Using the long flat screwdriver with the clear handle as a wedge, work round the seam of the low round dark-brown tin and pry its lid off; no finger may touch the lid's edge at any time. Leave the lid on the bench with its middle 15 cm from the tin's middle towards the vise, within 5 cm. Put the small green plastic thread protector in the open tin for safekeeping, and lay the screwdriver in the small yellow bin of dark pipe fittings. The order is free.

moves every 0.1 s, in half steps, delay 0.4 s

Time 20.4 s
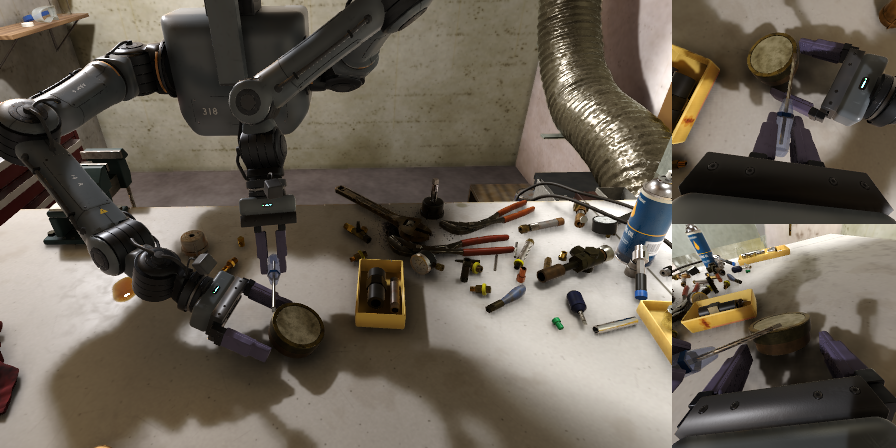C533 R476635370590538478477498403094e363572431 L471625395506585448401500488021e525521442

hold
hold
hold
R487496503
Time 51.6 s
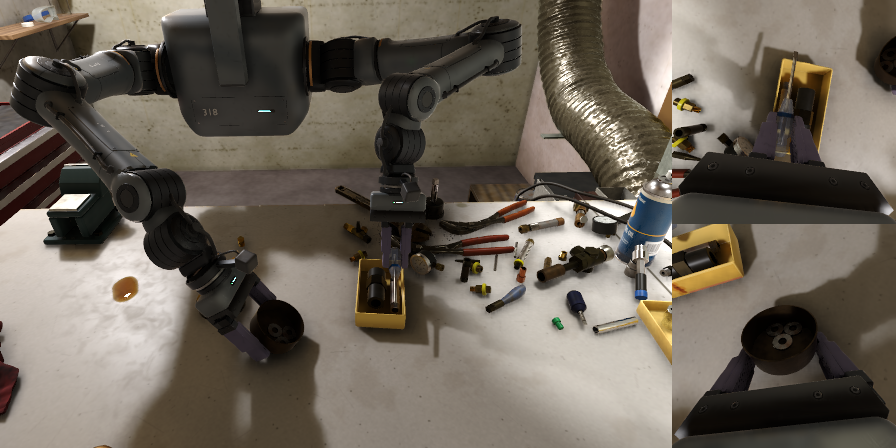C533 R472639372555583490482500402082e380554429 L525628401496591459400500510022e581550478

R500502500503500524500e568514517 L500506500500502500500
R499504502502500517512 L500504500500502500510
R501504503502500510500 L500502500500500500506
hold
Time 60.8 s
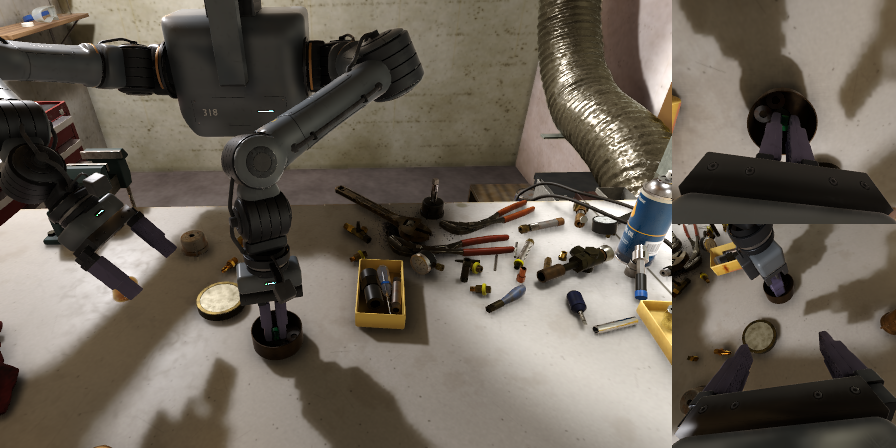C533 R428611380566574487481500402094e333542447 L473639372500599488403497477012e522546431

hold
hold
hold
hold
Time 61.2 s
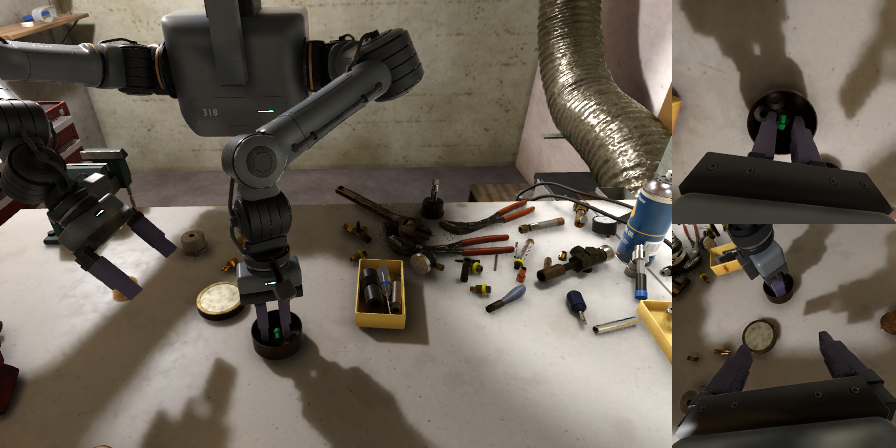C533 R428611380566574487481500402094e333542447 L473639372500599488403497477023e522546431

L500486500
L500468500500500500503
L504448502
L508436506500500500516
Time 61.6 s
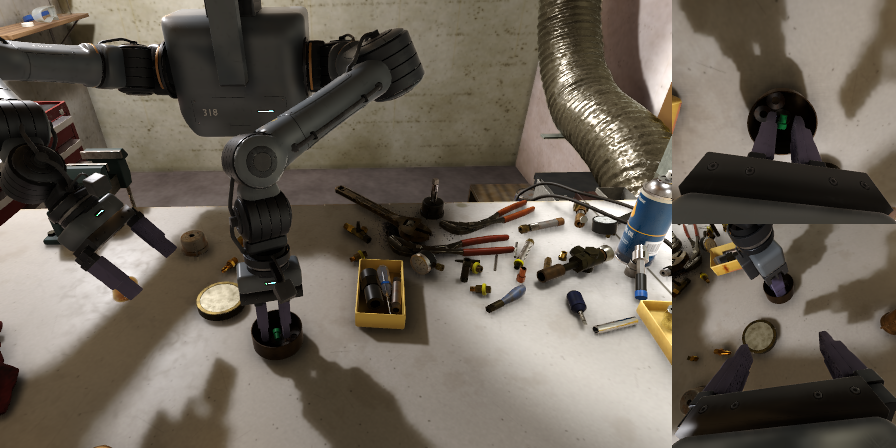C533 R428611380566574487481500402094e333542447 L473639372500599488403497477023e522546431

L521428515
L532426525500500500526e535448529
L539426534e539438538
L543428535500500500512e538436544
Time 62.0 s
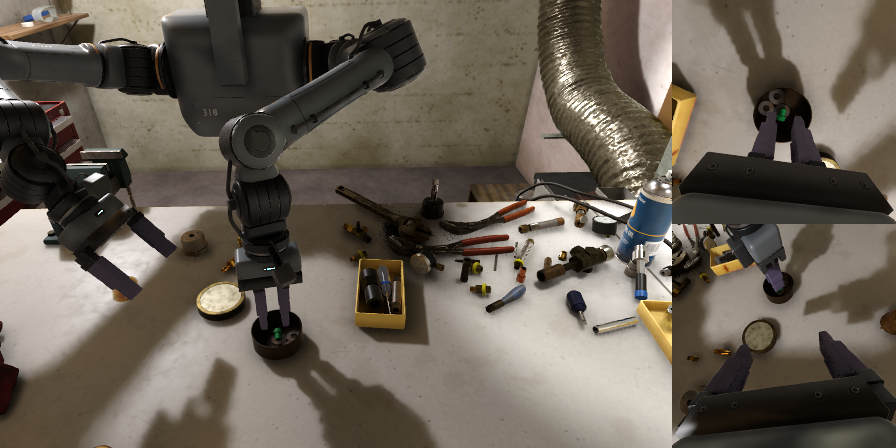C533 R428611380566574487481500402094e333542447 L474630373500599488403497477024e523543432

L536444530e530452538
L523462521
L511480510
hold
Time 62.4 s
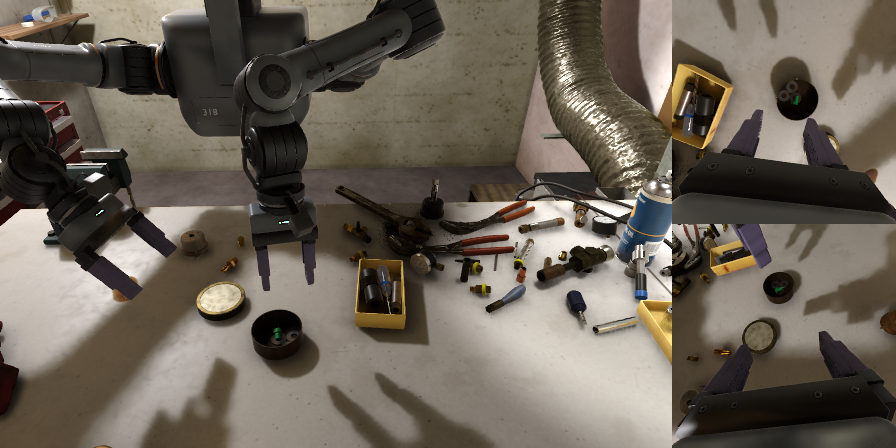C533 R428611380566574487481500402094e333542447 L481614378500599487403497477064e530531438

L500500500
hold
hold
hold
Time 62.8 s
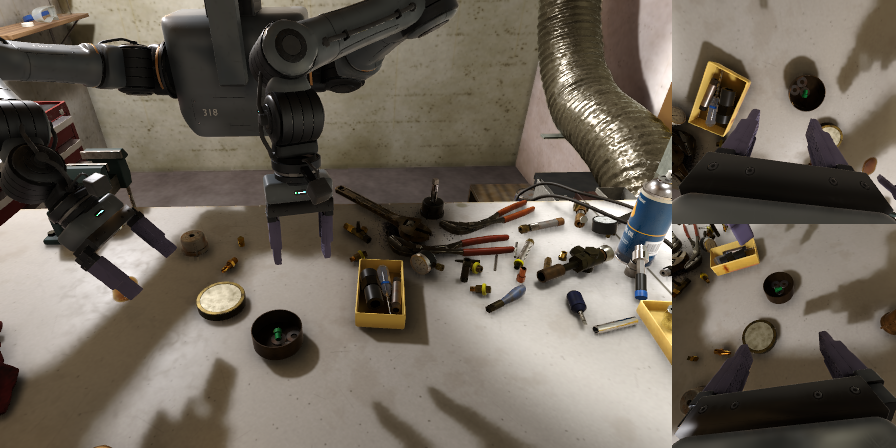C533 R428611380566574487481500402094e333542447 L486606382500599487403497477065e536524444

hold
hold
hold
hold
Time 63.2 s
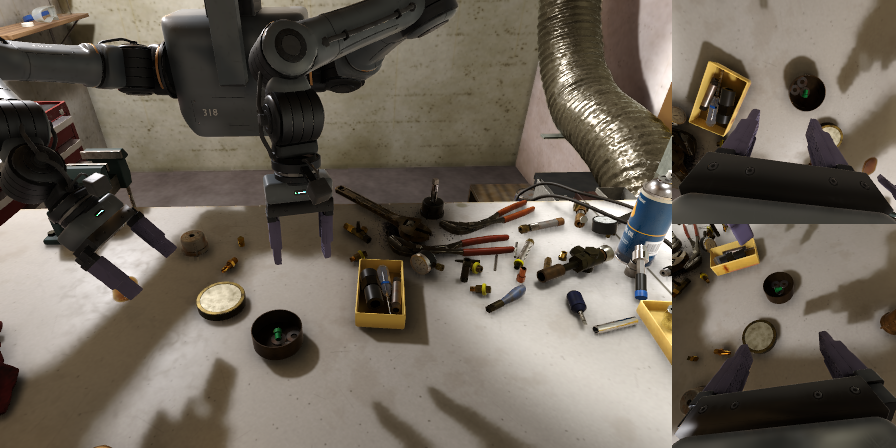C533 R428611380566574487481500402094e333542447 L486606382500599488403497478065e536524444

hold
hold
hold
hold
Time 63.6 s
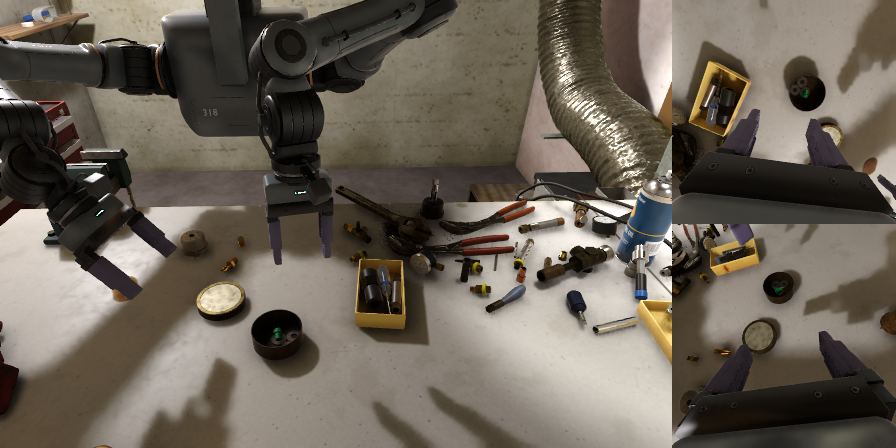C533 R428611380566574487481500402094e333542447 L486607382500599488403497478065e536524444

hold
hold
hold
hold
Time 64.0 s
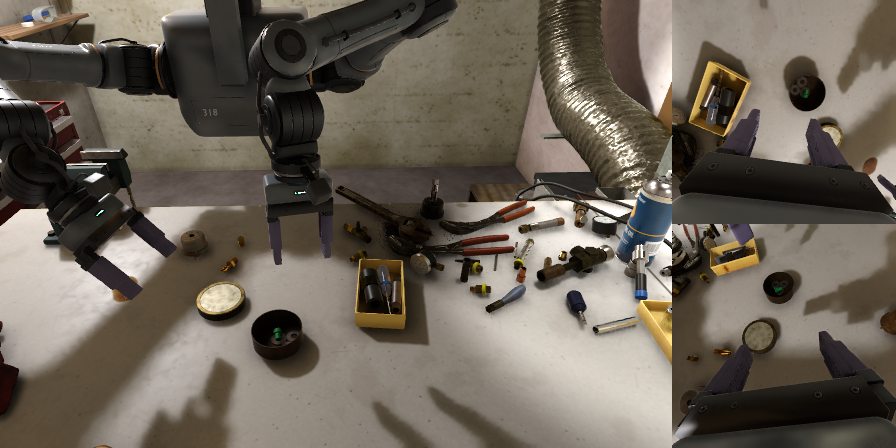C533 R428611380566574487481500402094e333542447 L486607382500599488403497478065e536524444

hold
hold
hold
hold
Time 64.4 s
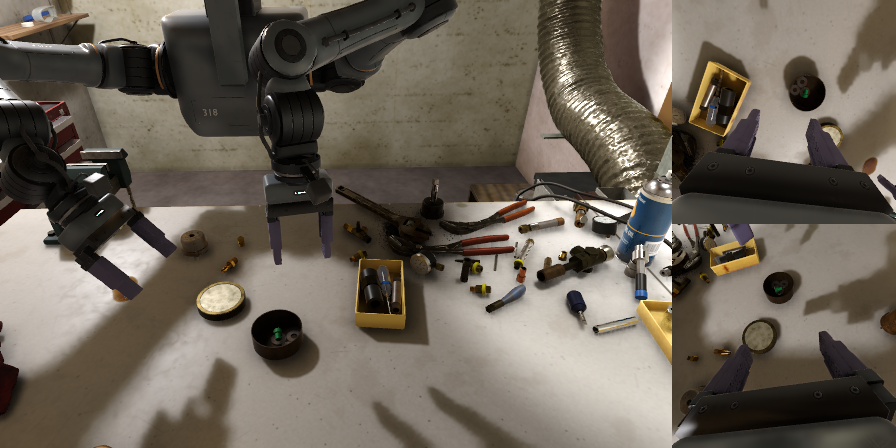C533 R428611380566574487481500402094e333542447 L486607382500599488403497478065e536524444

done
